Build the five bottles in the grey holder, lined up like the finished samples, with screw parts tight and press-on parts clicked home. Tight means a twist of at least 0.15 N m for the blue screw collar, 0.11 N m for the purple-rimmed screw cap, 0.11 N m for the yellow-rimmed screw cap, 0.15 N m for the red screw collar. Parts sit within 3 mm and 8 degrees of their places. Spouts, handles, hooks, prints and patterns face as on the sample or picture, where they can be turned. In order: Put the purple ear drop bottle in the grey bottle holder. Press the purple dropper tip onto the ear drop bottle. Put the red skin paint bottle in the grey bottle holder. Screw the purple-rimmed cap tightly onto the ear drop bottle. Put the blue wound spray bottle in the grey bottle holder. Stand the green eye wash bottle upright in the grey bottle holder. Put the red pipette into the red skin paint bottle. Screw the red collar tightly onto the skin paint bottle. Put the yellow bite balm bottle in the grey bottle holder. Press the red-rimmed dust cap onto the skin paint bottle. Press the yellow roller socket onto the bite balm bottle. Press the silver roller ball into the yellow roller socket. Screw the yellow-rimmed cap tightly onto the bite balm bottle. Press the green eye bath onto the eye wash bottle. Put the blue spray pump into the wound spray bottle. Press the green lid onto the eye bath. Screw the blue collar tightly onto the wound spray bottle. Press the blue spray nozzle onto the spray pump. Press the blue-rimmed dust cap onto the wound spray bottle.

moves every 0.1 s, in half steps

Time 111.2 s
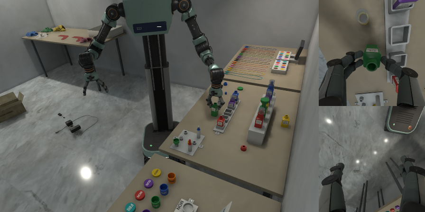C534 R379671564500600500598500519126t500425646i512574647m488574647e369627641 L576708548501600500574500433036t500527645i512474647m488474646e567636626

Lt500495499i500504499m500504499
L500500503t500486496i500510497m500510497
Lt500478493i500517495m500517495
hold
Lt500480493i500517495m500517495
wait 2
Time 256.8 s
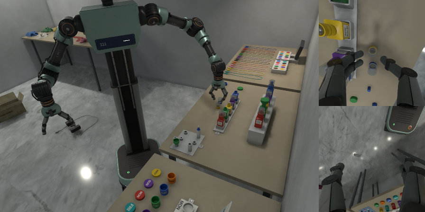C534 R353670472500600500590500544126t500425646i512574647m488574647e323627544 L586707569505600497411506545039t500528645i512473647m488472646e552595622

L496520504
L499508501500500500500
hold
hold
hold
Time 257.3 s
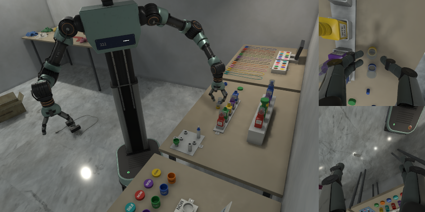C534 R353670472500600500590500544126t500425646i512574647m488574647e324627544 L586709569505600497411506545039t500528645i512473647m488472646e550600622

L499506504
L500516503
L499528501500498500500
L499532501t500496500i500504500m500503500
L499528501t500489500i500512500m500511500
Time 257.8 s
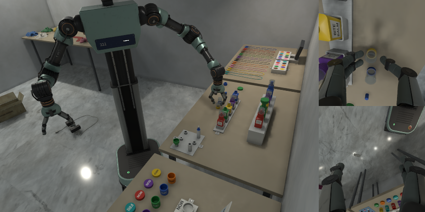C534 R353670472500600500590500544126t500425646i512574647m488574647e324627544 L586715569505600497411506544037t500528645i512473647m488472646e546607621

L499518501t500489500m500511500
L499508501t500496500i500505500m500510500
Lm500505500
Lt500495498i500504498m500502499
Lt500486495i500510496m500507497
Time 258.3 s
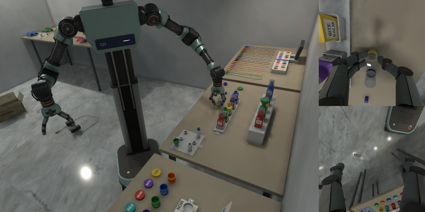C534 R353670472500600500590500544126t500425646i512574647m488574647e324627544 L586717569505600497411506544021t500521645i512482647m488482647e544610620

Lt500483494i500512496m500509496
hold
Li500512496m500510496
Li500513496m500511496
L499498501t500485494
hold
Lt500484493i500514495m500512496
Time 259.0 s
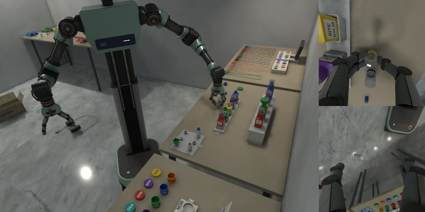C534 R353670472500600500590500544126t500425646i512574647m488574647e324627544 L586717569505600497411506544018t500518645i512483646m488482646e544610620

L501498501
Lt500483493
Lm500513496
Li500515495
Lt500482492i500515494m500513495
L499490501i500516494m500514495
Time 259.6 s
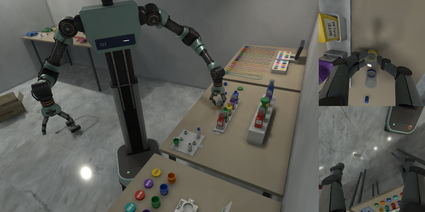C534 R353670472500600500590500544126t500425646i512574647m488574647e324627544 L586717569505600497411506544018t500518645i512483646m488482646e544610620

L499478501500498500500t500481492
L503460494500490500500
L507440484500480500500m500515494
L513428473500470500500
L517430466501464501500
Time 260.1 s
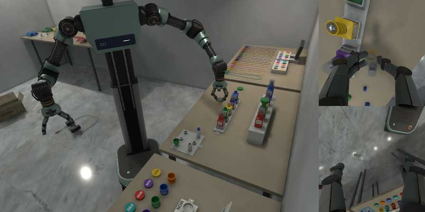C534 R353670472500600500590500544126t500425646i512574647m488574647e324627544 L589704565506600498404506528018t500518645i512483646m488482646e551598620

L518436462501462501500
L518442459500462500500
L521442456500462500500
L521444453500464500500
L526454452499468499500
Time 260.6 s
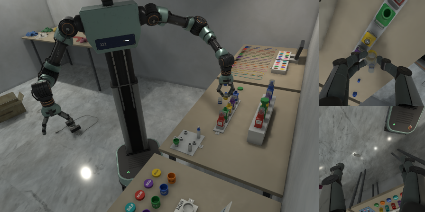C534 R353670472500600500590500544126t500425646i512574647m488574647e323627544 L595689553506600500400506494018t500518645i512483646m488482646e556592614

L526472455499474499500
L517492463500482500500
L507508482
L500512494
L499506501
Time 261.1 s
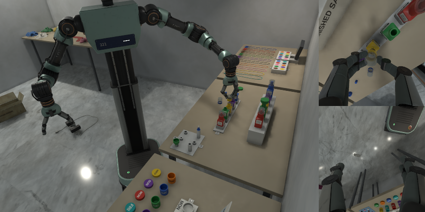C534 R353670472500600500590500544126t500425646i512574647m488574647e323627544 L598689546505600501402506483018t500518645i512483646m488482646e553602608

hold
hold
hold
L497504500499500499500
L497510500
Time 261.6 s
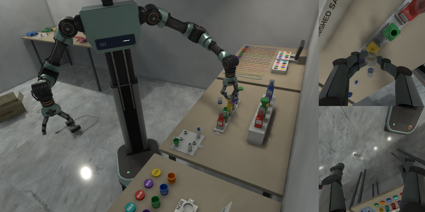C534 R353670472500600500590500544126t500425646i512574647m488574647e323627544 L598690546506600501402506484018t500518645i512483646m488482646e553602608

L499520501499500499500
L499526501
L499528501
L499524501
L497518503
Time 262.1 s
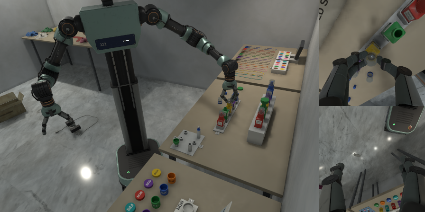C534 R353670472500600500590500544126t500425646i512574647m488574647e323627544 L598696546506600500402506483018t500518645i512483646m488482646e550608605

L497512503
hold
L499500501
hold
hold
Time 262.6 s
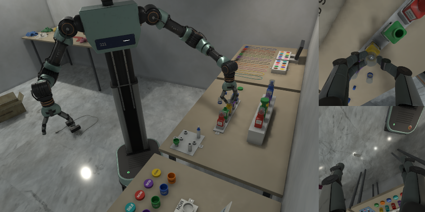C534 R353670472500600500590500544126t500425646i512574647m488574647e323627544 L598697546507600500402507484018t500518645i512483646m488482646e549610605

L500500503500526500500
L499500504500554500500
L499502504500580500500
L500502506499596501500
L500500506499604501500
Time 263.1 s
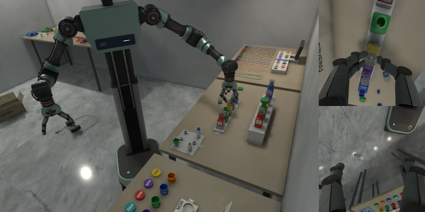C534 R353670472500600500590500544126t500425646i512574647m488574647e323627544 L598698546505600496411506544018t500518645i512483646m488482646e550608606

L500502506500604500500
L500502506500608500500
L501500504500606500500
L501502504500606500500
L501502504500608500500
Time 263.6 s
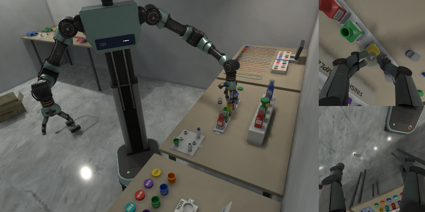C534 R353671472500600500590500544126t500425646i512574647m488574647e323627544 L598698546500600493487507599018t500518645i512483646m488482646e550608605

L501500504500608500500
L503502503500606500500
L501502501500604500500
L501500501500604500500
L501502501500606500500
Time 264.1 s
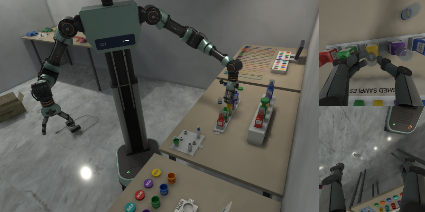C534 R353670472500600500590500544126t500425646i512574647m488574647e323627544 L599698546494600497574507567018t500518645i512483646m488482646e550610601

L500502500500606500500
L500500500500604500500
L500502500500606500500
L500502500500606500500
L497500500500604500500
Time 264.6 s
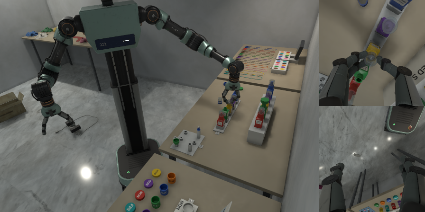C534 R353670472500600500590500544126t500425646i512574647m488574647e323627544 L599698546493600502599507486018t500518645i512483646m488482646e549612596

L497500500500588500500
L499502501500568500500t500485494i500513495m500511496
L499500501500540500500t500495498i500504499m500504499
Lt500501500i500499500m500499500
Lt500502500i500498500m500498500
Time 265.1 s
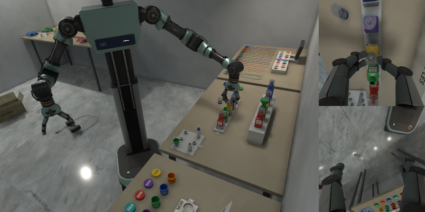C534 R353670472500600500590500544126t500425646i512574647m488574647e323627544 L599698546495600505579507439020t500519645i512482647m488482646e548613595

Lt500503500i500497500m500497500
Lt500504500i500496500m500496500
Lt500505500i500495500m500495500
Lm500497500
hold
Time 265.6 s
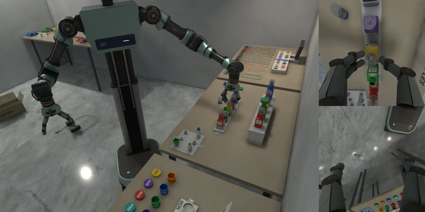C534 R353670472500600500590500544126t500425646i512574647m488574647e323627544 L599698546495600505579507440032t500525645i512476647m488476646e548613595

hold
L499494501500496500500
L500494503500472500500
L499496504499446499500
L499498504499418499500
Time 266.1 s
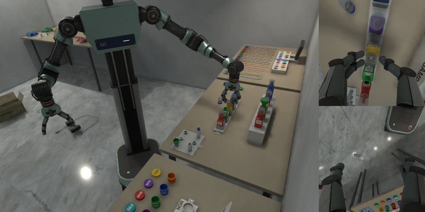C534 R353670472500600500590500544126t500425646i512574647m488574647e323627544 L599698546495600504593506463032t500526645i512476647m488476646e549612596

L499498504500400500500
L499498504500390500500
L499498504500390500500
L497498506500388500500
L496498504500388500500
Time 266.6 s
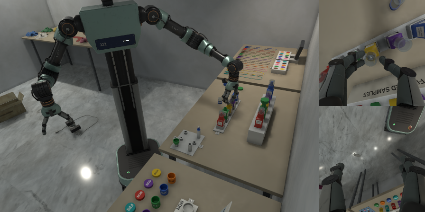C534 R353670472500600500590500544126t500425646i512574647m488574647e323627544 L599698547494600498580506559033t500526645i512476647m488476646e549610599

L496498504500390500500
L497496503500396500500
L497496503500394500500
L496498501499394501500
L496498501500394500500
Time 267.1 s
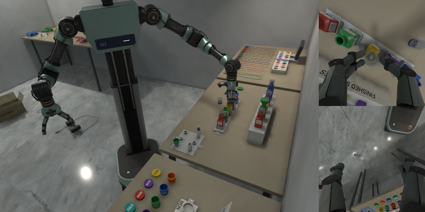C534 R353670472500600500590500544126t500425646i512574647m488574647e323627544 L598698547498600493496506600033t500526645i512476647m488476646e550608604

L496498501500396500500
L494498500500394500500
L494498500500394500500
L497498500500394500500
L497498500500396500500
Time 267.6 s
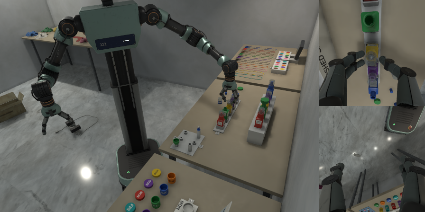C534 R353670472500600500590500544126t500425646i512574647m488574647e323627544 L598698546504600495415506553033t500526645i512476647m488476646e550608606

L499498499500394500500
L499498499500390500500
L499498499500390500500
L499498499500390500500
L499496499501388499500
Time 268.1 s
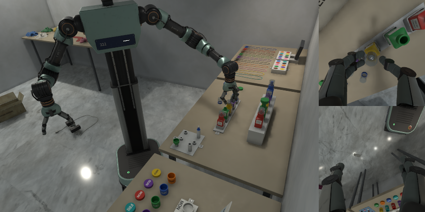C534 R353670472500600500590500544126t500425646i512574647m488574647e323627544 L598698546506600502411506456033t500526645i512476647m488476646e549610604

L500496500501390499500
L500498500500390500500
L501498501500390500500
L501498501500390500500
L501498501501388499500
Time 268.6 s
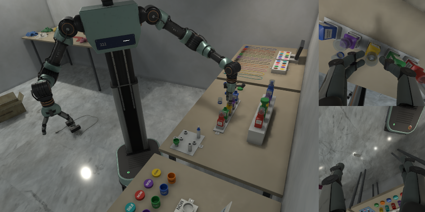C534 R353670472500600500590500544126t500425646i512574647m488574647e323627544 L599698546501600506491507401033t500526645i512476647m488476646e548612599

L501498501501398499500t500493500i500505500m500507500
L499498501500416500500t500490501m500509501
L499498501499444499500t500496500i500505500m500504500
L500498503499474499500t500501500i500505500m500501500
L500498503500494500500i500505500
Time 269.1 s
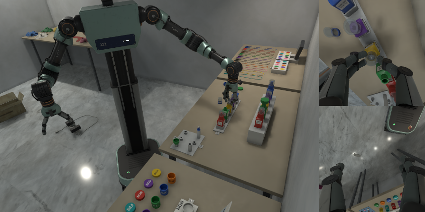C534 R353670472500600500590500544126t500425646i512574647m488574647e323627544 L599698545498600506544506410023t500521646i512481647m488481647e548613596

Lt500494499i500502499m500504499
Lt500485495i500506497m500510497
Li500506497
Lt500486494i500510496m500511496
L499496501500510500500t500486495m500512496
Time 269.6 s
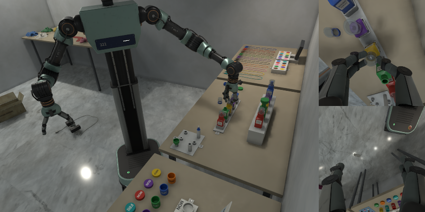C534 R353670472500600500590500544126t500425646i512574647m488574647e323627544 L599698545498600507543507410019t500518645i512481646m488482646e548613596

L499496501500536500500
L496498501499564499500
L496498501499588499500
L496498504500604500500
L497498503500610500500
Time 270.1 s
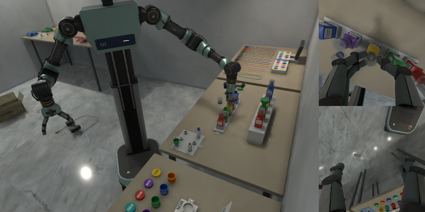C534 R353670472500600500590500544126t500425646i512574647m488574647e323627544 L598698545503600506472507404019t500518645i512482646m488482646e548613599

L494498503500610500500t500485494i500511496m500513495
L496498504500610500500
L497498506500610500500
L499498504500608500500t500483493i500513496m500514495
L497498503500610500500
